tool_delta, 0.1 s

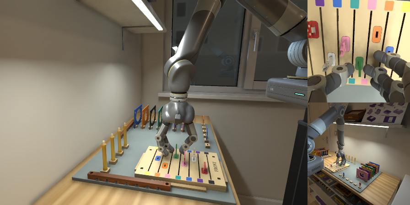R 87 292 572, 0 100 0, -98 0 20, 17, tips 0 -21 176, 30 37 178, 0 19 178, -30 37 178. Base. Camera 361, 0 21 98, 100 -1 0

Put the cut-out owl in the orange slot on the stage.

R500500500500500500499t500500500i500500500m500499500r500500500 B500500500
